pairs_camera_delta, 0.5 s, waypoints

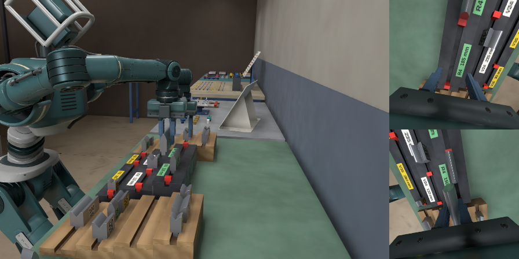R -83 32 1012, -3 97 24, 99 5 -10, 20. L -51 13 1250, -2 97 24, -99 -5 11, 56. Base. Camera 470, 3 -97 -24

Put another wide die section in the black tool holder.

R: position x=+31 y=-34 z=+196 rotation rx=+0.0 ry=+0.0 rz=-0.3 grip=-20 | L: position x=+12 y=-19 z=+200 rotation rx=+0.2 ry=-0.1 rz=+0.2 | base forward=+0 left=+0 turn_left=+0.0
